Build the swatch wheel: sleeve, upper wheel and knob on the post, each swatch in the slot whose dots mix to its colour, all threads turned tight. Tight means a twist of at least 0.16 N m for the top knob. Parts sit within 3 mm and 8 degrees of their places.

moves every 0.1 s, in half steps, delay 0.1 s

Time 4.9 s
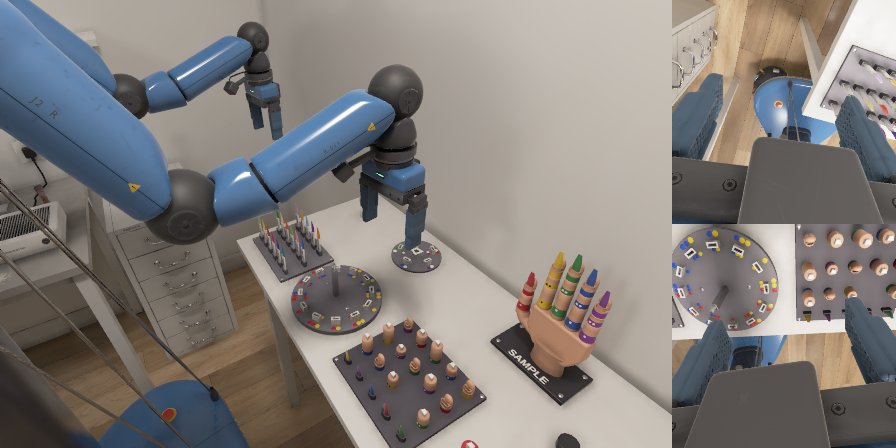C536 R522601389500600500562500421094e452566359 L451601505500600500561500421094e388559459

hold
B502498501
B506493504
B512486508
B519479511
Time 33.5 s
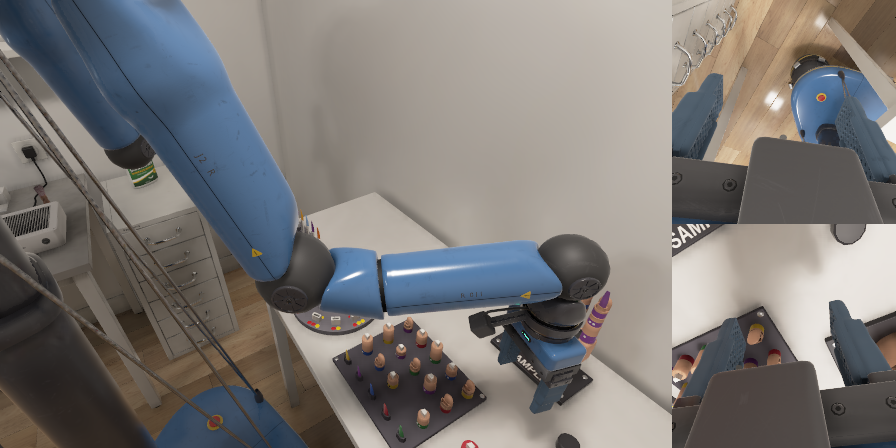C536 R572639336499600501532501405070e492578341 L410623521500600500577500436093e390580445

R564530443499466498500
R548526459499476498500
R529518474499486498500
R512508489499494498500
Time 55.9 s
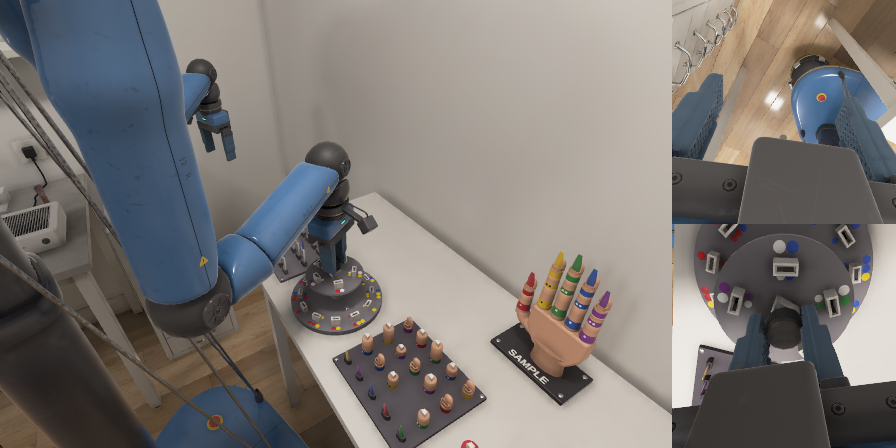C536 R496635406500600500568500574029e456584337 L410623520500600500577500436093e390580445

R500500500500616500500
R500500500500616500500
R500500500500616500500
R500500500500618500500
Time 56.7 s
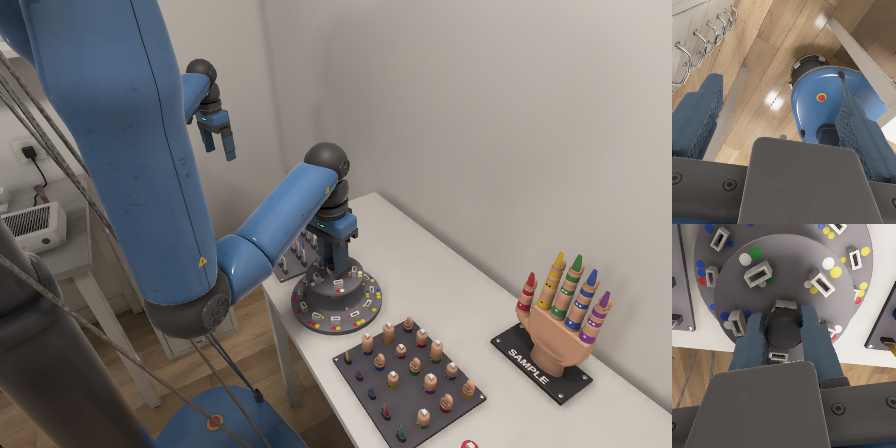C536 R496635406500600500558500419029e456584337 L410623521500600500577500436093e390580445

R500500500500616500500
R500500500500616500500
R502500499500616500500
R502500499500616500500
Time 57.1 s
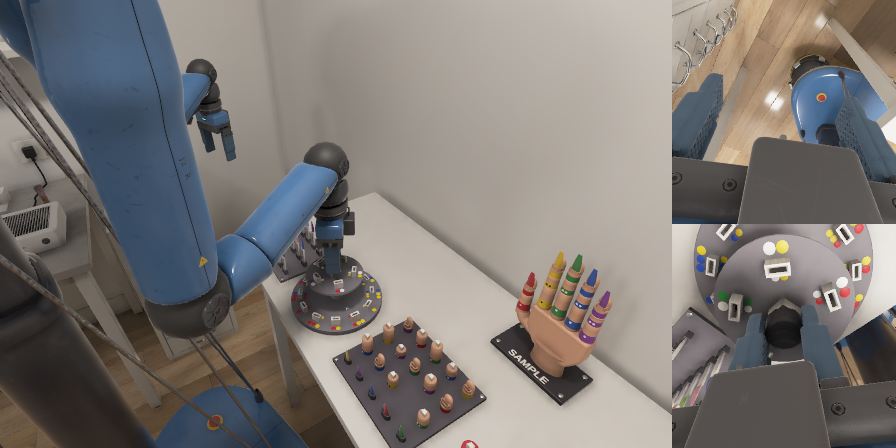C536 R496635406500600500475500403029e456584337 L410623521500600500577500436093e390580445

R502500499500618500500
R502500499500618500500
R502500499500616500500
R502500499500616500500
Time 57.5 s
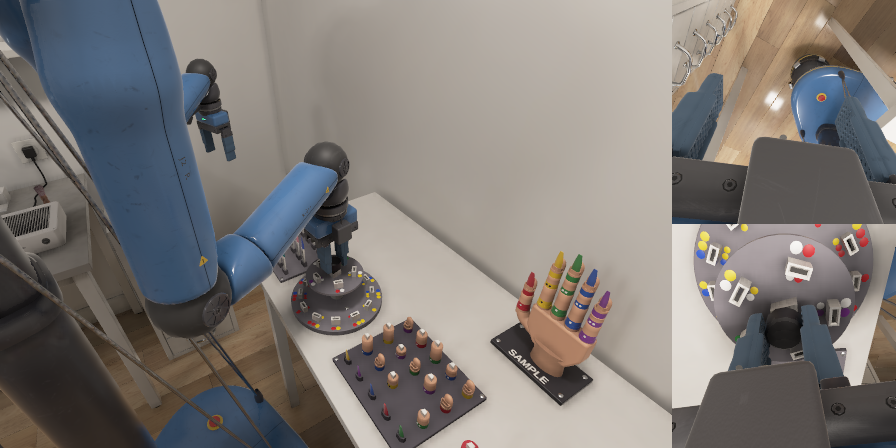C536 R496635406500600500409500459029e456584337 L410623521500600500577500436093e390580445

R500500500500614500500
R499500498500592500500
R499500498500564500500
R499500498500534500500
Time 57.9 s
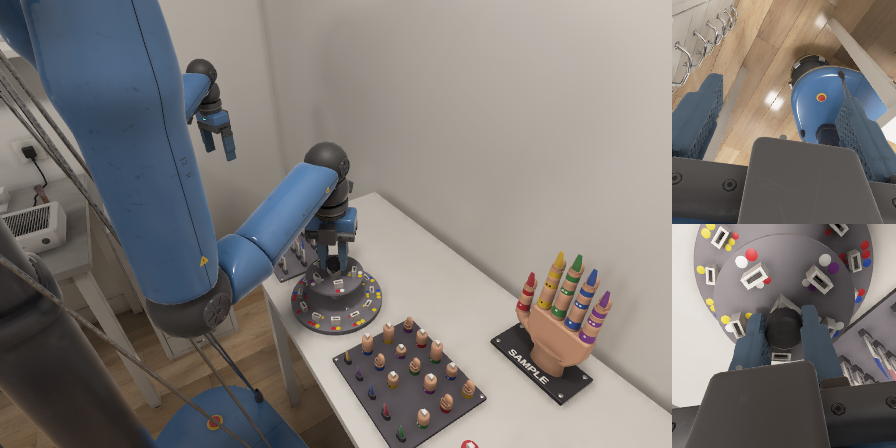C536 R496635406500600500403500526029e456584337 L410623521500600500577500436093e390580445

R499500498500512500500
hold
hold
R499500498500500500510
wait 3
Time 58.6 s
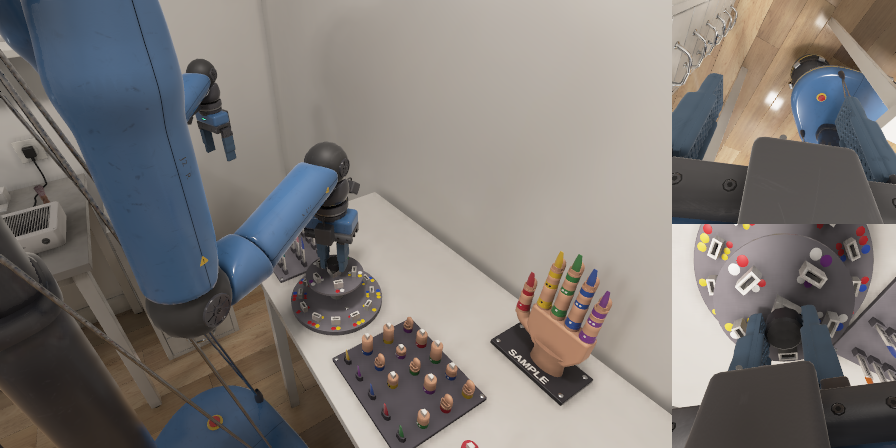C536 R496635406500600500405500531029e456584337 L410623521500600500577500436093e390580445

hold
hold
R501498502500488500500
R501498502500462500500
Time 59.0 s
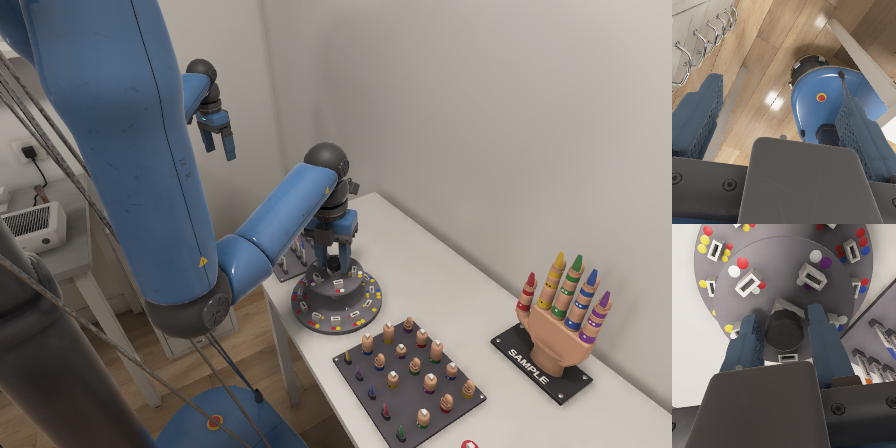C536 R496635406500600500405500530039e456584337 L410623520500600500577500436093e390580445

R500500500500432500500
R500500500500406500500
R500500500500390500500
R500500500500386500500
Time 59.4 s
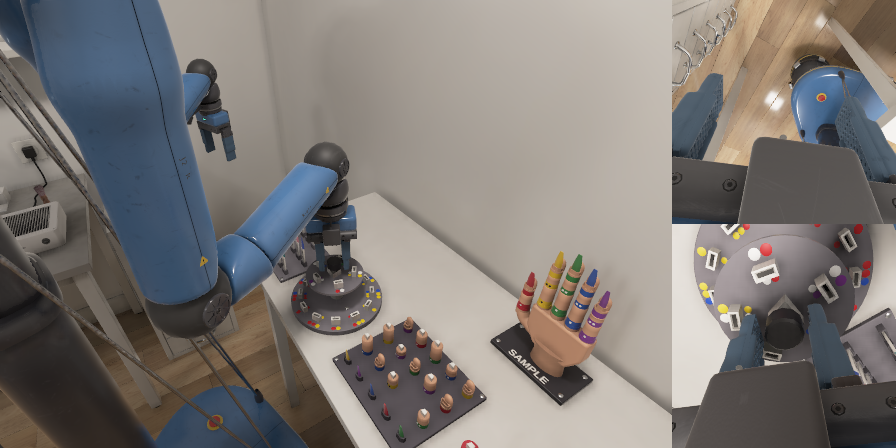C536 R496635406500600500404500473039e456584337 L410623521500600500577500436093e390580445

R499500498500384500500
R500500500500384500500
R500498500500384500500
R500498500498384501500
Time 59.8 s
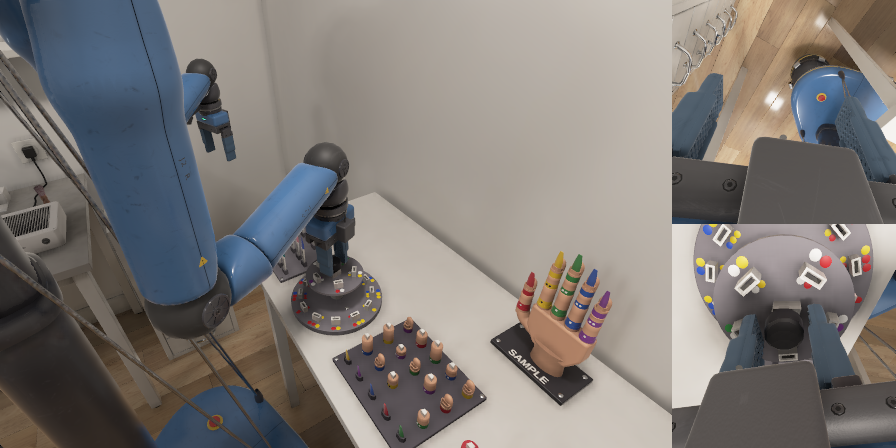C536 R496635406500600500459500409039e456584337 L410623521500600500577500436093e390580445

R500500500498384501500
R500500500500384500500
R500500500500384500500
R500500500500382500500
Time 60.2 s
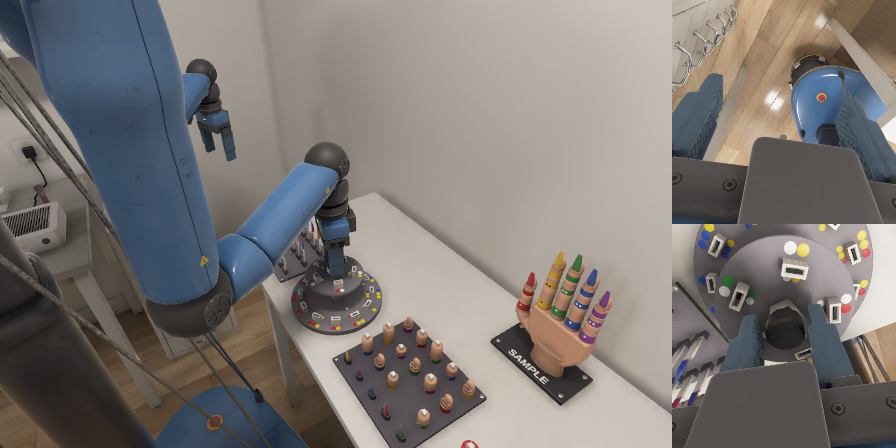C536 R496635406500600500545500411039e456584337 L410623521500600500577500436093e390580445

R500500500500382500500
R499498498500384500500
R500498500500384500500
R500500500500384500500
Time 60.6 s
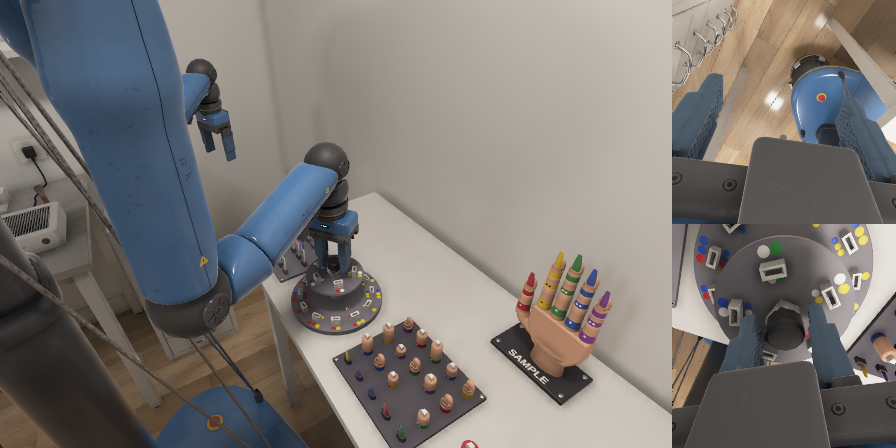C536 R496635406500600500598500479039e456584337 L410623521500600500577500436093e390580445

R500500500500384500500
R499500498500384500500
R500500500500384500500
R500500500500384500500
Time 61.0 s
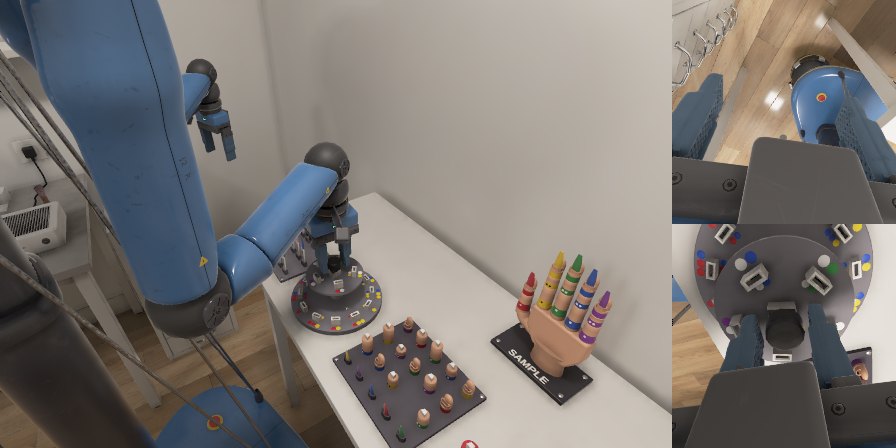C536 R496635406500600500579500562039e456584337 L410623521500600500577500436093e390580445

R500500500500384500500
R500500500500384500500
R500498500500384500500
R500498500500382500500
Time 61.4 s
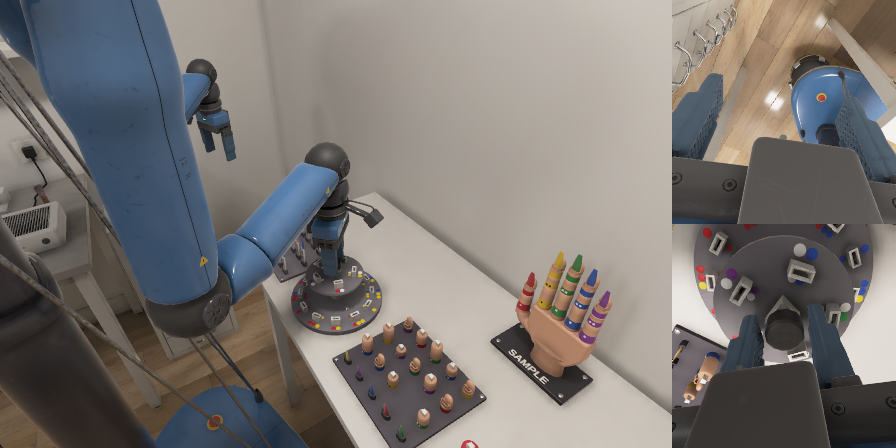C536 R496635406500600500502500600039e456584337 L410623521500600500577500436093e390580445

R500500500500394500500
R500500500500422500500
R500500500502452499461
R500498500502478499500
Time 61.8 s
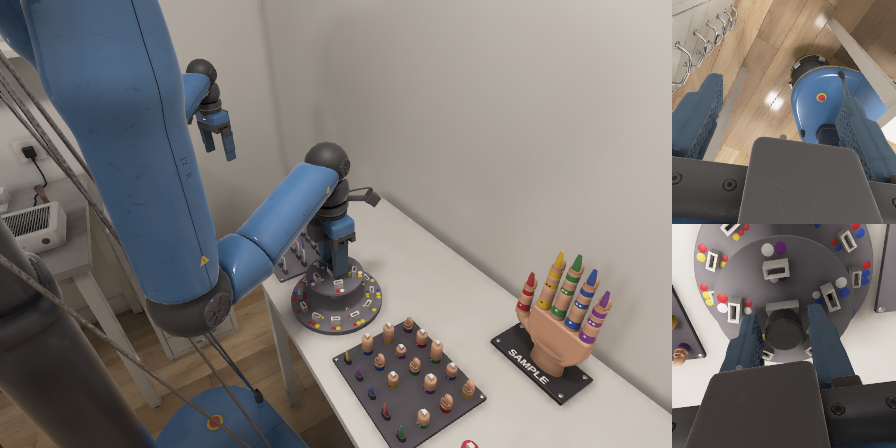C536 R496635406500600500438500578039e456584337 L410623521500600500577500436093e390580445

hold
hold
R500500500
hold
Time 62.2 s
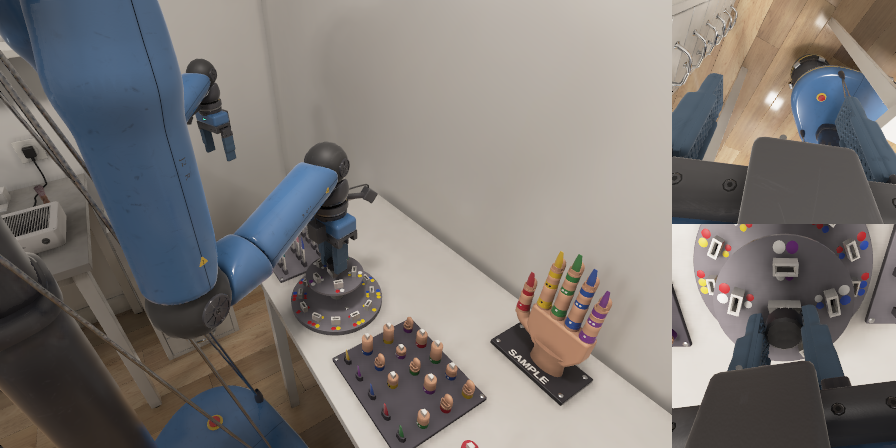C536 R496635406500600500433500574029e456584337 L410623520500600500577500436093e390580445

R500500500500512500500
R500500500500538500500
R500500500500568500500
R500500500500594500500
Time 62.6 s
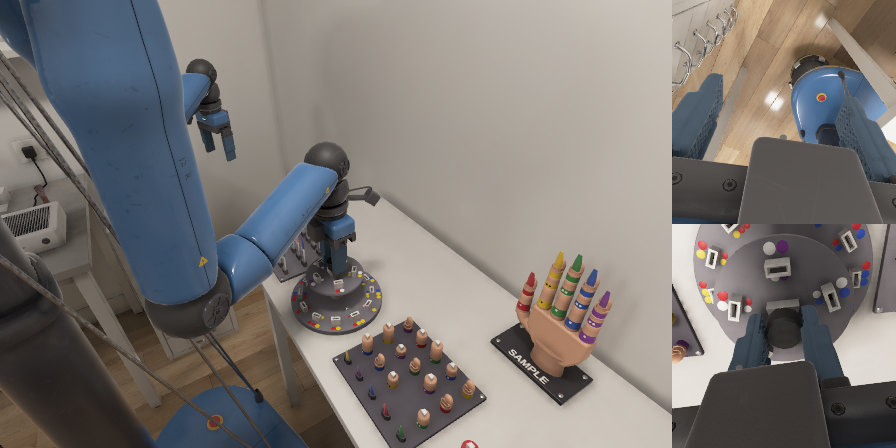C536 R496635406500600500457500590029e456584337 L410623521500600500577500436093e390580445

R500500500500610500500
R500500500500616500500
R500500500500616500500
R500500500500616500500
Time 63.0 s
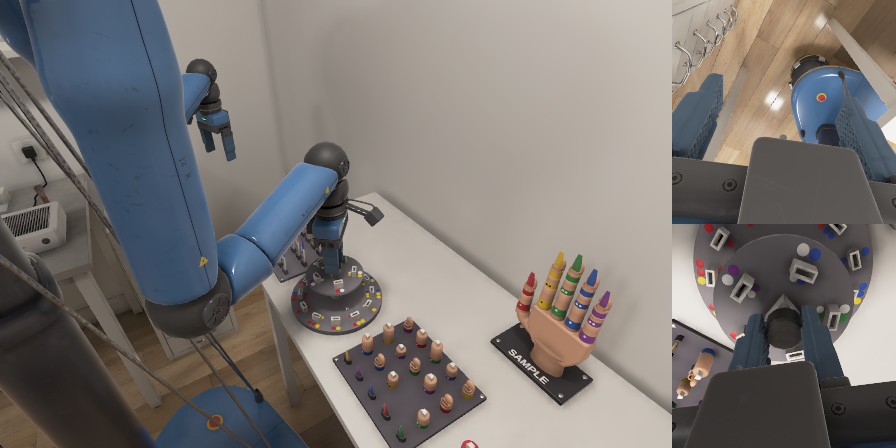C536 R496635406500600500540500592029e456584337 L410623521500600500577500436093e390580445

R500500500500616500500
R500500500500616500500
R500500500500618500500
R500500500500618500500
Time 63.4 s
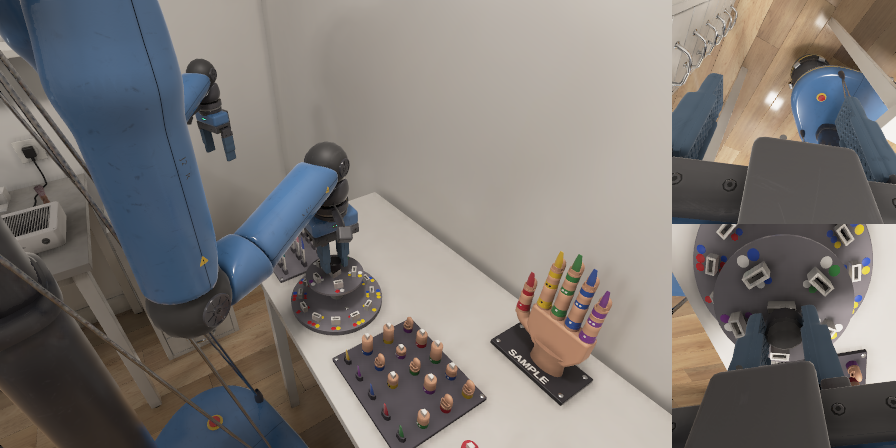C536 R496635406500600500596500527029e456584337 L410623521500600500577500436093e390580445

R500500500500616500500
R500500500500616500500
R500500500500618500500
R500502500500616500500
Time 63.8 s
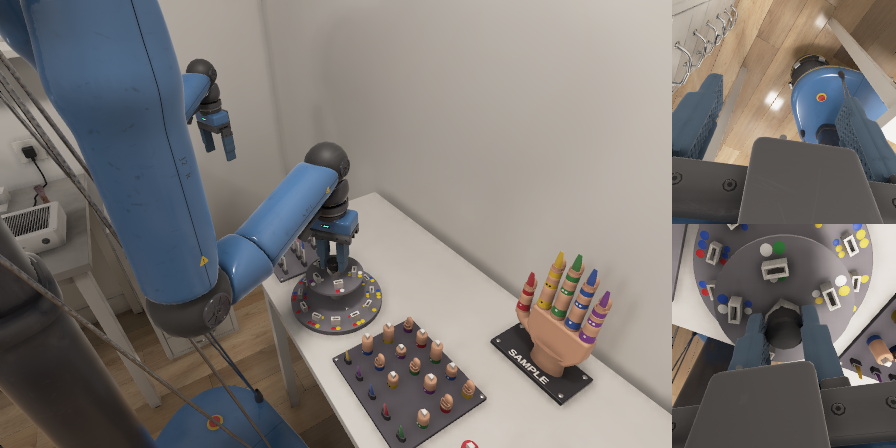C536 R496635406500600500582500442029e456584337 L410623521500600500577500436093e390580445

R500502500500616500500
R500502500500616500500
R500502500500616500500
R500502500500616500500
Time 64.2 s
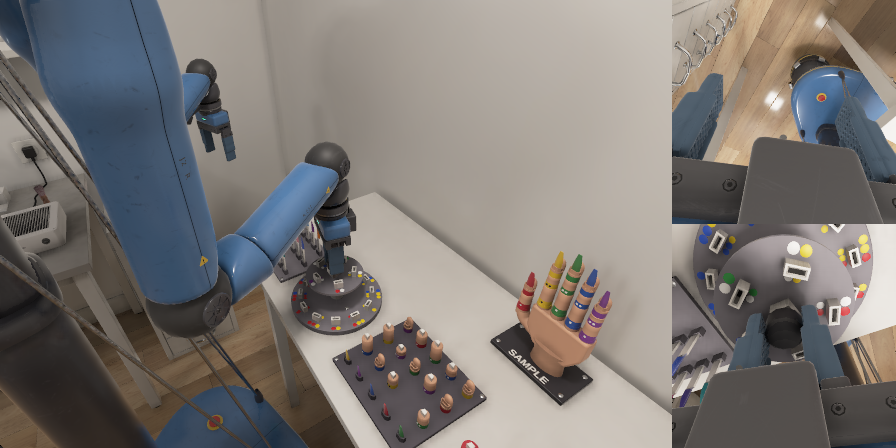C536 R496635406500600500508500400029e456584337 L410623520500600500577500436093e390580445

R500502500500618500500
R500502500500616500500
R500502500500616500500
R500502500500616500500
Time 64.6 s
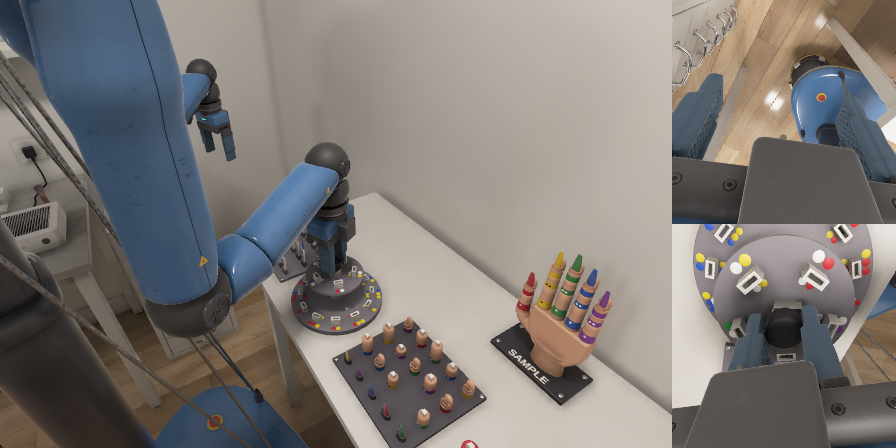C536 R496635406500600500427500431029e456584337 L410623520500600500577500436093e390580445

R500502500500618500500
R500502500500616500500
R500502500500606500500
R500502500500578500500
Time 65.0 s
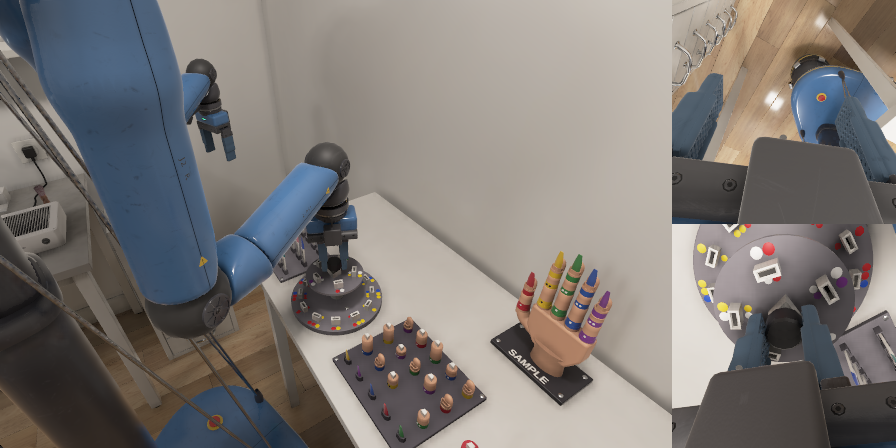C536 R496635406500600500400500510029e456584337 L410623520500600500577500436093e390580445

R500502500500548500500
R500502500500522500500
hold
hold
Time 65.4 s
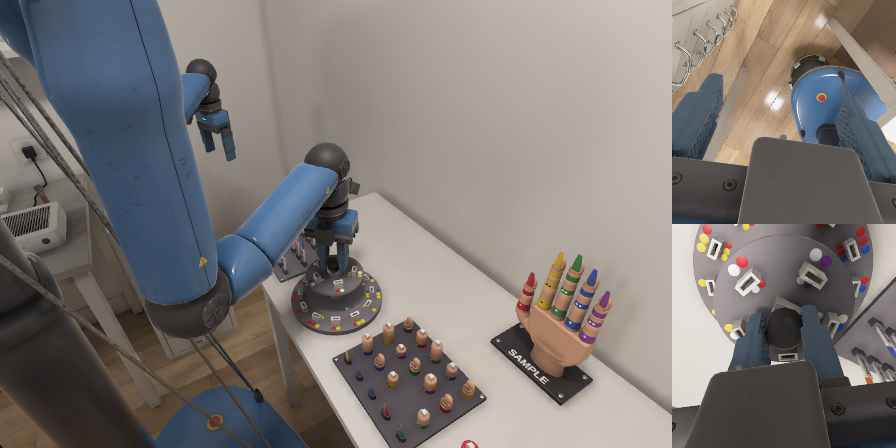C536 R496635406500600500405500532029e456584337 L410623520500600500577500436093e390580445

R500502500500500500510
hold
hold
hold
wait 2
